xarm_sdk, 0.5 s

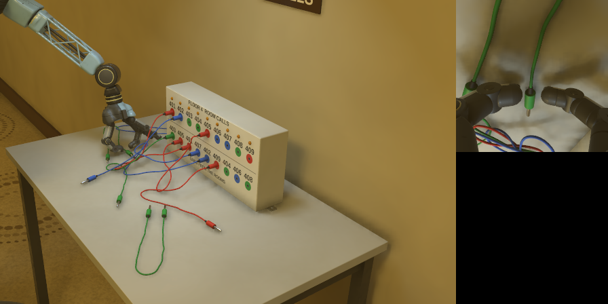R 617 212 14, 12 -26 -96, 98 21 6, 22, tips 0 -24 158, 30 124 157, 0 21 160, -30 125 157. Base. Camera 136 -1589 888, 40 81 -43, 90 -43 3
arm.set_servo_cartesian([616.7, 211.5, 14.3, 176.4, 16.3, 101.1])
arm.set_gripper_position(120)
arm.move_thumb(0.0, -23.7, 158.2)
arm.move_index(30.3, 124.5, 156.9)
arm.move_middle(0.0, 21.2, 159.7)
arm.move_ring(-30.3, 124.5, 157.0)
base.move(0.0, 0.0, 0.0)

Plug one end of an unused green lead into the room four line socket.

arm.set_servo_cartesian([617.6, 211.7, 2.4, 176.6, 16.3, 101.1])
arm.set_gripper_position(114)
arm.move_thumb(0.0, -22.7, 158.2)
arm.move_index(30.3, 124.5, 156.8)
arm.move_middle(0.0, 21.4, 159.7)
